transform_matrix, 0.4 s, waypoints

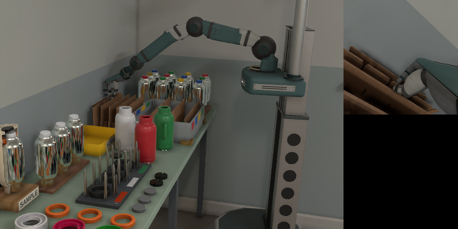R 824 -100 122, 14 5 -99, 96 -25 13, 1, tips 15 35 124, 16 59 125, 6 44 75. Base. Camera 312 2149 689, 8 -96 -27, -100 -9 4
matrix: 0.240 0.960 0.144 0.824 0.967 -0.249 0.052 -0.100 0.085 0.127 -0.988 0.122; gripper: 0.001; thumb: 0.015 0.035 0.124; index: 0.016 0.059 0.125; middle: 0.006 0.044 0.075
base: 0.000 0.000 0.000

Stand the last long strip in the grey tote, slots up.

matrix: 0.240 0.960 0.144 0.824 0.967 -0.249 0.051 -0.100 0.085 0.127 -0.988 0.116; gripper: 0.000; thumb: 0.015 0.037 0.125; index: 0.016 0.057 0.126; middle: 0.006 0.044 0.074
